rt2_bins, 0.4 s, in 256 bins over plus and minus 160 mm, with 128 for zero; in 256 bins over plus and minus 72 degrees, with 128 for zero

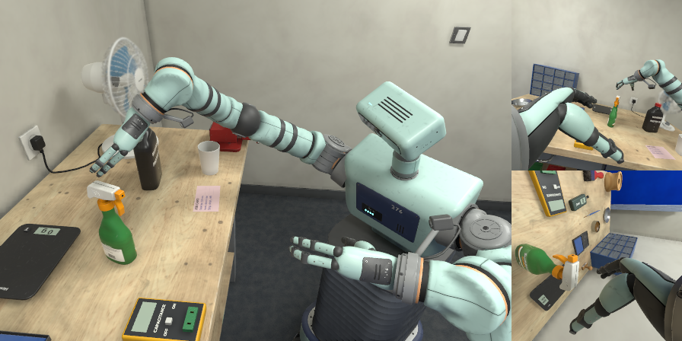R 731 -348 286, 35 -64 -68, 80 59 -15, 81, tips 13 -10 103, 18 89 104, 3 90 105. L 566 78 270, -20 -89 -41, -91 33 -26, 81, tips 13 10 103, 18 -89 104, 3 -89 105. Camera 887 275 647, -55 -62 -56, -76 65 3

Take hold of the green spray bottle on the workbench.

0 142 151 114 148 128 108 0 128 128 128 128 128 128 128 128 128 128 128 128 128 128 128 0 128 128 128 128 128 128 128 128 128
